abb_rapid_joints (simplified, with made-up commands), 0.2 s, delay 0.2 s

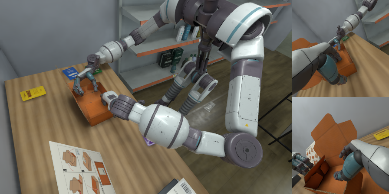R joints 25 43 -21 94 124 -34 -15, 656 -197 854, 2 94 -33, 99 4 17, 62, tips 23 17 153, 30 99 155, 6 100 154. L joints 69 44 -65 106 90 -53 -40, 603 15 890, 0 -20 -98, -7 98 -20, 68, tips 21 -14 153, 29 -102 155, 6 -102 155. Torso joints 502. Base. Camera 804 499 1562, -46 -51 -73, -83 54 14
T_ROB_R: MoveAbsJ [25.5,43.2,-20.8,94.3,123.5,-33.6,-15.3], v10, fine, tool0;
T_ROB_R: g_MoveTo 62.3;
T_ROB_R: Set_thumb [22.7,17.0,153.5];
T_ROB_R: Set_index [29.8,99.0,154.8];
T_ROB_R: Set_middle [6.2,100.4,154.4];
T_ROB_L: MoveAbsJ [68.8,43.7,-64.6,106.3,90.4,-52.7,-39.8], v10, fine, tool0;
T_ROB_L: g_MoveTo 67.9;
T_ROB_L: Set_thumb [21.3,-13.7,153.4];
T_ROB_L: Set_index [29.4,-101.8,154.7];
T_ROB_L: Set_middle [5.8,-102.2,154.9];
Set_torso [502.1];
Set_base [0.0,0.0,0.0];

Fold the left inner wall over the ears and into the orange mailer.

T_ROB_R: MoveAbsJ [25.4,42.6,-20.5,93.8,124.0,-34.0,-15.8], v20, fine, tool0;
T_ROB_R: g_MoveTo 62.4;
T_ROB_R: Set_thumb [21.4,16.7,153.4];
T_ROB_R: Set_index [29.8,99.3,154.8];
T_ROB_R: Set_middle [6.2,99.1,154.5];
T_ROB_L: MoveAbsJ [69.5,40.6,-67.8,104.3,83.8,-54.2,-36.2], v100, fine, tool0;
T_ROB_L: g_MoveTo 68.3;
T_ROB_L: Set_thumb [21.2,-13.7,153.4];
T_ROB_L: Set_index [29.5,-102.6,154.8];
T_ROB_L: Set_middle [5.7,-102.1,155.0];
Set_base [-0.1,0.2,0.0];
